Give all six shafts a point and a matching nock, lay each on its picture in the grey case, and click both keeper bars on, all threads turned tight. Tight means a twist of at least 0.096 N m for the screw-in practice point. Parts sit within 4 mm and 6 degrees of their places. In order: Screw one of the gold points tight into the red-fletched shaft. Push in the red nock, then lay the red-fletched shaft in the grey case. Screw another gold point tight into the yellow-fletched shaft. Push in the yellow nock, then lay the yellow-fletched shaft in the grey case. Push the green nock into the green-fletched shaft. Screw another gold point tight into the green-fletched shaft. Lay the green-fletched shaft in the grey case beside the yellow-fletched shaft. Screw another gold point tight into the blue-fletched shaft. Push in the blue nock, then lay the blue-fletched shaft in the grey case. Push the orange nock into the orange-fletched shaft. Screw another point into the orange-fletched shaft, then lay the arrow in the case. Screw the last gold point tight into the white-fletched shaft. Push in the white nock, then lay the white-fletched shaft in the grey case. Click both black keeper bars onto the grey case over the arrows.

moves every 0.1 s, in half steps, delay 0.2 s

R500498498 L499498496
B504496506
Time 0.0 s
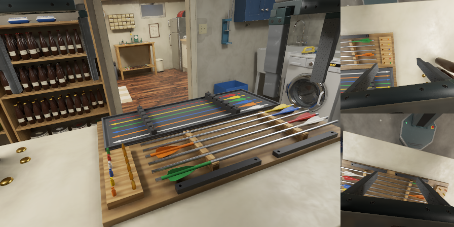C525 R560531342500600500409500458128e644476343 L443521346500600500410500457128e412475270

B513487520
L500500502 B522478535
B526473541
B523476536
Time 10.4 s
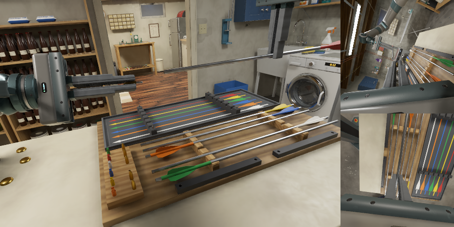C525 R571523386500600500466500594008e649479361 L481524353594505533513585450007e404476258

L521494507495498495500
hold
L505498497
hold
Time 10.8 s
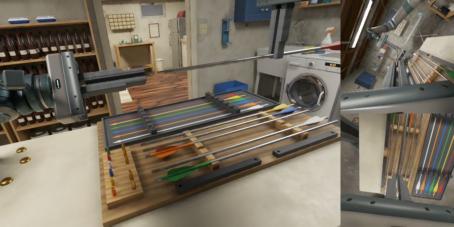C525 R571524386500600500466500594008e649479361 L486522355594500534521579442007e411470264

hold
hold
L504498499
L510496500
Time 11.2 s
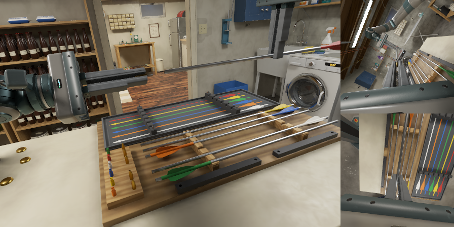C525 R571523386500600500466500594008e649479361 L486522355594500534521579442007e411470265

L520496503
L528496505
L529496507
L529496507
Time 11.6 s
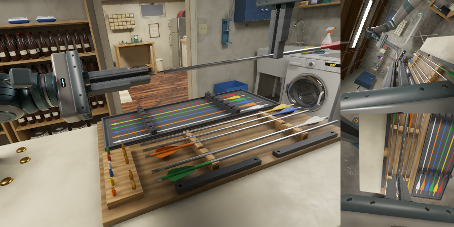C525 R571524386500600500466500594008e649479361 L488522356594500534521579442007e411470265

L525498506
L523498506
L519498505
L514496501508500502500
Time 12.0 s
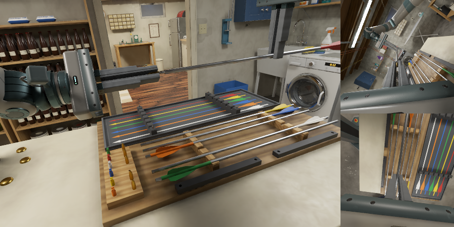C525 R571524386500600500466500594008e649479361 L493522358594500534521579442007e413470267

L509498498547500518500e483530496
L503498497593500533500e463556483
L503498497627500546500e452578476
L501498496642500551500e451590474
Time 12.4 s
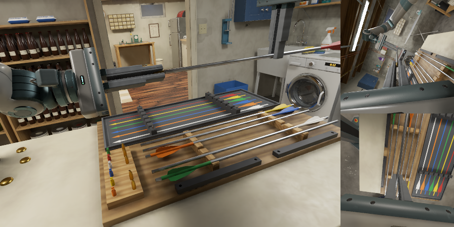C525 R572524386500600500466500594008e649479361 L495521359594500534517587453007e413471268

L500498498646500552500
L500498498648500553500
L502498499648500553500
L502498499647500555500
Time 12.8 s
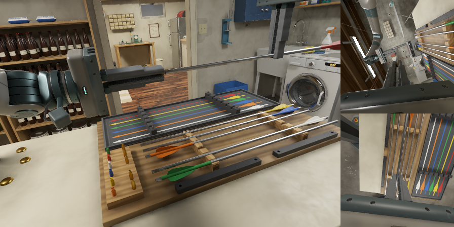C525 R572523386500600500466500594008e650479361 L495522358594500534489595530007e404484263

L501498496647500555500
L501498496646500552500
L501498496646500552500e488572489
L500498498648500553500
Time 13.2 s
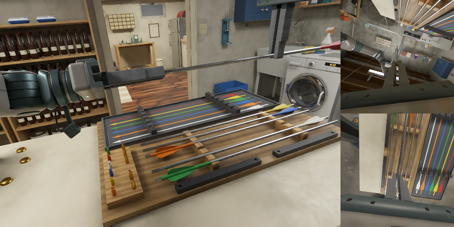C525 R572524386500600500466500594008e650479361 L495521359594500534468534588007e400497260

L502498499648500553500
L503498497648500553500
L503498497648500553500
L501498496648500553500e504570499
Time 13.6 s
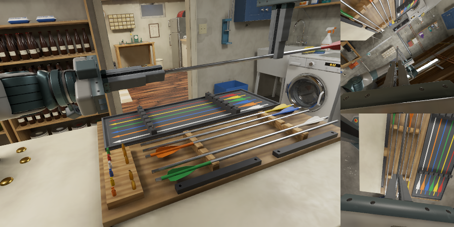C525 R572524386500600500466500594008e650479361 L495521359594500534471447580007e398509258

L501498496646500552500
L503498497646500552500
L503498497648500553500
L502498499648500553500
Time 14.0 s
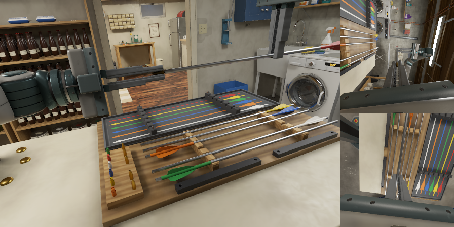C525 R571523386500600500466500594008e650479361 L495521358594500534496401511007e398520257

L502500499648500553500
L502500499646500552500e524574510
L503500497646500552500
L503498497640500551500
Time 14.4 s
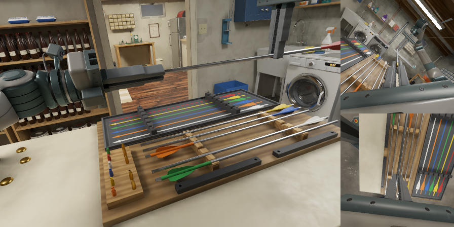C525 R571524386500600500466500594008e650479361 L495521359594500535525429434007e400533257

L503498497600500537500
L503498497555500520500
hold
hold
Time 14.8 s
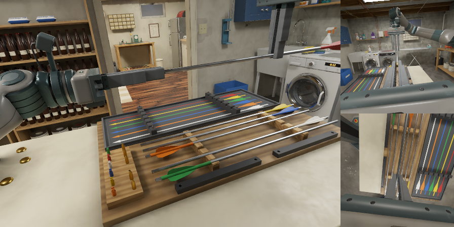C525 R571524386500600500466500594008e650479361 L495521359594500535535497406007e404544258

hold
hold
L503498497453500482511
L503498497405500466500e484452500
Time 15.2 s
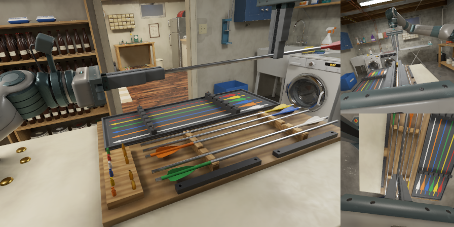C525 R571524386500600500466500594008e650479361 L495521359594500535535502406007e405545258

L501498496369500454500
L499498496358500449500
L499500496355500446500e480428499
L499498498355500446500
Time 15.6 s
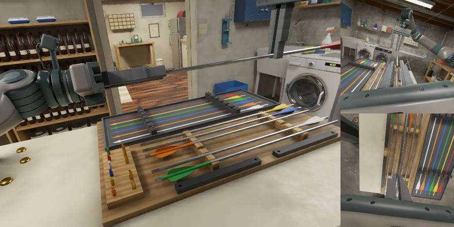C525 R571524386500600500466500594008e649479361 L496521359594500534530450419018e403539257

L497498497352500447500
L499498498352500447500
L497498497352500447500
L499498496354500448500
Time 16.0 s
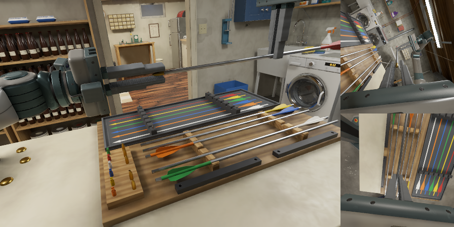C525 R571524386500600500466500594008e649479361 L496521359594500534505401486018e399528257

L499498498354500448500e498424508
L499498498354500448500
L499498498354500448500
L499498496354500448500
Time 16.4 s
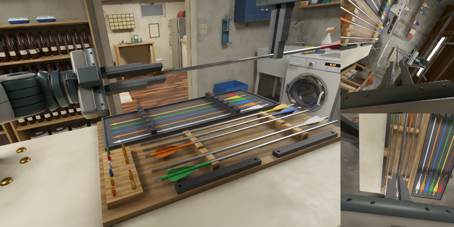C525 R571523386500600500466500594008e649479361 L496521358594500534476427564018e398516257

L499498496354500448500
L499498496354500448500
L499498496352500447500e518426519
L499498498352500447500
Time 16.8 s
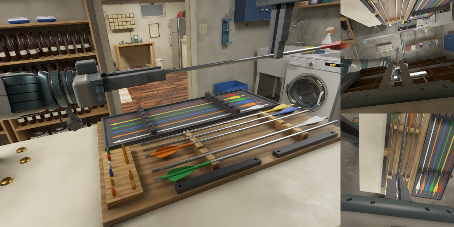C525 R571524386500600500466500594008e649479361 L495521358594500535466508594018e399504258

L499498498354500448500
L499498498354500448500e531426526
L499498496355500446500
L499498498355500446500
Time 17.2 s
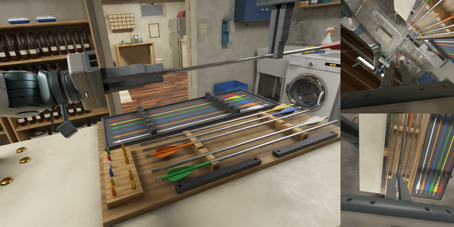C525 R571524386500600500466500594008e649479361 L495521358594500535481583552018e401492261

L499498498360500449500
L499498498368500451500e542438531
L499496496434500476500e531458524
L501498496521500507482
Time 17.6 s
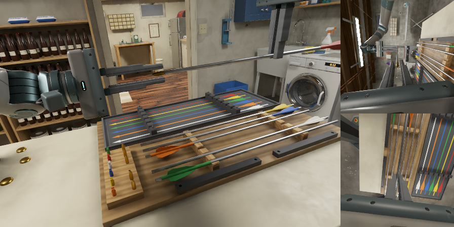C525 R571524386500600500466500594008e649479361 L495521358594500534510596474018e406481264

L501498496595500534500
L499500496630500548500e471554485
L497498497644500552500
L499498498645500554500
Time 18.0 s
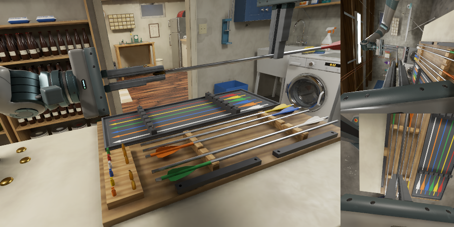C525 R572524386500600500466500594008e649479361 L495521358594500534506598483008e408478266

L500498498647500555500
L500498498647500555500e477566486
L501498496648500553500
L499498496648500553500
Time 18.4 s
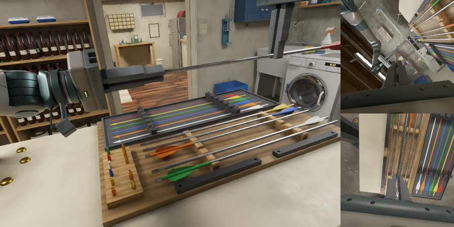C525 R571524386500600500466500594008e650479361 L495522359594500534478576561008e403488262

L499498496648500553500
L499498498648500553500e488570489
L500498498646500552500
L500498498646500552500
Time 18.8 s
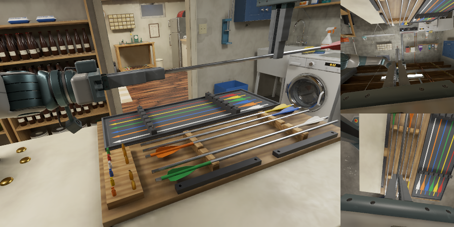C525 R571524386500600500466500594008e650479361 L495521358594500534466496594008e399500259

L501496496648500553500
L499498496648500553500
L499498496648500553500e503572497
L499498498646500552500
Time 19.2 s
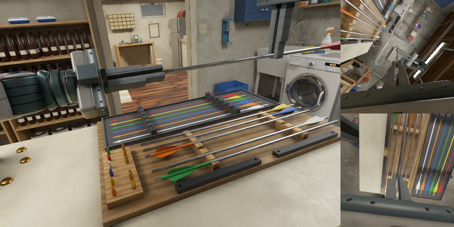C525 R571524386500600500465500594008e650479361 L495521358594500534480419556008e398511258

L500498498646500552500
L500498498646500552500
L500498498648500553500
L501498496648500553500e519574505
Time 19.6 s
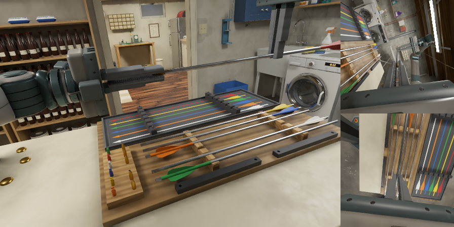C525 R571524386500600500465500594008e650479361 L495521358594500534509403476008e398523257

L501498496648500553500
L501498496646500552500
L499498498614500540500
L499498498566500524500
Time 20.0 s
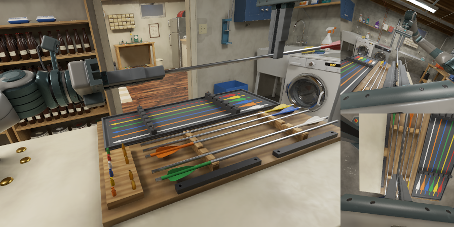C525 R571523386500600500465500594008e650479361 L495521358594500535532461414008e401535257

hold
hold
L501498496502500500500
hold
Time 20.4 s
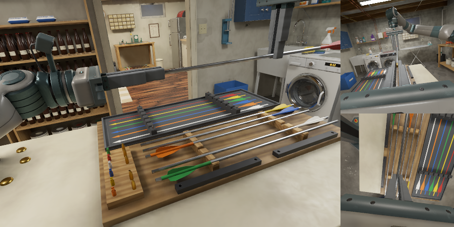C525 R571524386500600500466500594008e650479361 L495521359594500535535501406008e404543257

hold
L499498496455500483510
L499498496407500467500e484452500
L499498498370500452500
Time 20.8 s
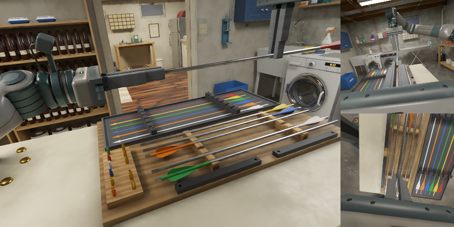C525 R571524386500600500466500594008e650479361 L495521358594500535535501406008e404543257

L499498498358500449500
L499498498354500448500e482424500
L499498498354500448500
L499498498352500447500
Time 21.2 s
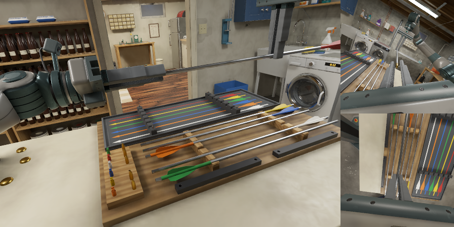C525 R571524386500600500466500594008e649479361 L495522358594500534525432431018e401534257

L499498498352500447500
L497498495354500448500
L499498496354500448500e497424505
L499498496354500448500
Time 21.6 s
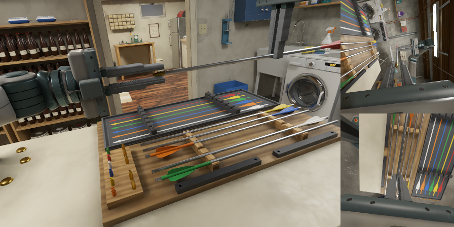C525 R571524386500600500466500594008e649479361 L495521359594500534497400507018e399522257

L499498498354500448500
L499498498354500448500
L499498498354500448500
L499498498352500447500
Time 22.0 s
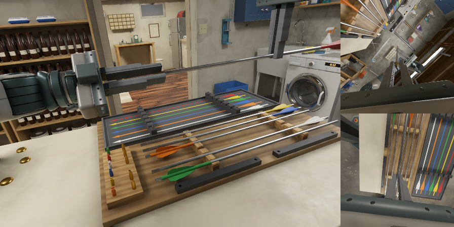C525 R571524386500600500466500594008e649479361 L495521358594499534472444578018e398510258

L499498496352500447500e518422519
L501498496354500448500
L501498496354500448500
L499498498354500448500
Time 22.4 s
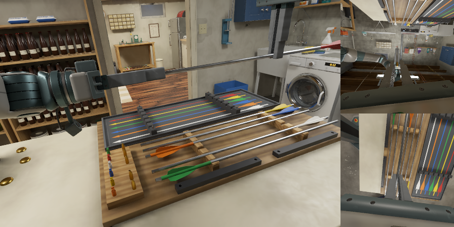C525 R571523386500600500466500594008e649479361 L495521358594500534467530590018e400499259

L499498498354500448500
L499498498354500448500e535432527
L500498498355500446500
L499496498353500445500
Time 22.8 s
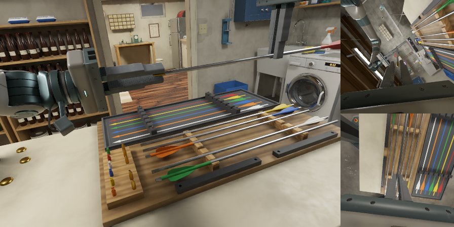C525 R571524386500600500466500594008e649479361 L495521358594500535487593534018e403487262

L499498496370500452500e538448528
L499498496447500481500
L499498496538500513482
L499498498606500538500
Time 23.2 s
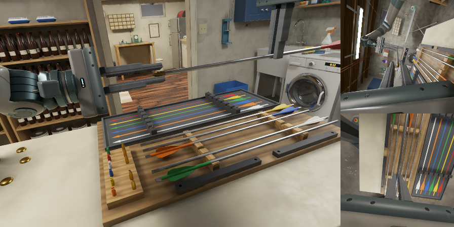C525 R571524386500600500466500594008e649479361 L495521358594500535516589457018e409476266

L499498498636500550500e469560484
L499498498644500552500
L501498496646500552500
L501498496647500555500
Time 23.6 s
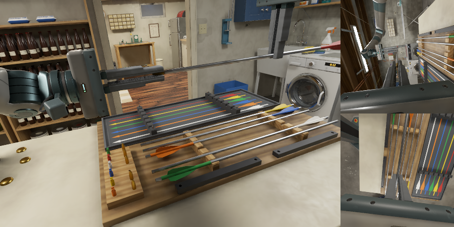C525 R571524386500600500466500594008e649479361 L495521358594500534496599510008e407480264

L501498496647500555500e477564484
L499498496647500555500
L499498498648500553500
L499498498648500553500
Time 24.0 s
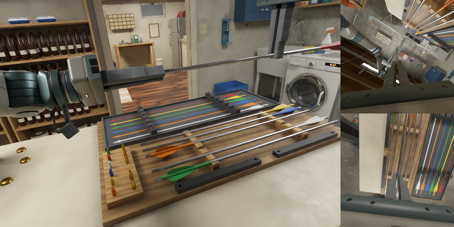C525 R571524386500600500466500594008e650479361 L495521358594500534471554579008e402492261

L499498498648500553500
L500498498648500553500e492570492
L501498496646500552500
L501498496646500552500
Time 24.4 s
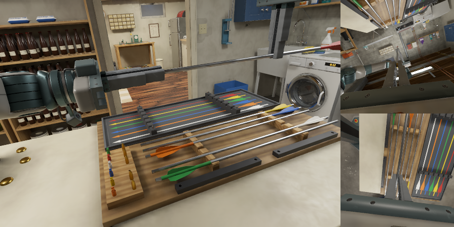C525 R571524386500600500466500594008e650479361 L495521358594500534468467589008e399504258

L501498496646500552500
L500498498648500553500
L499498498648500553500
L500498498648500553500e510572500
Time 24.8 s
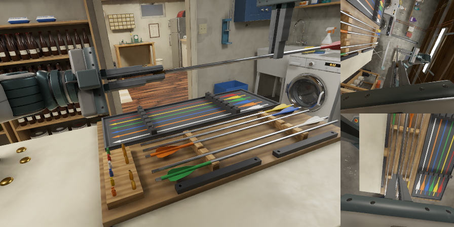C525 R571524386500600500465500594008e650479361 L495521358594500534489406532008e398515257

L501498496646500552500
L501498496646500552500
L501498496648500553500
L500498498648500553500
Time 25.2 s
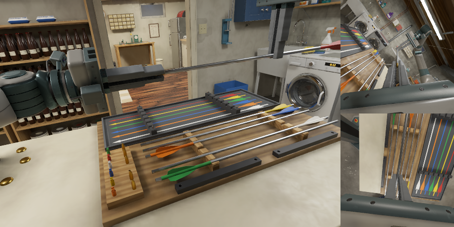C525 R571524386500600500465500594008e650479361 L495521358594500534518415451008e399527257

L500498498640500551500e526570511
L499498498600500537500
hold
hold
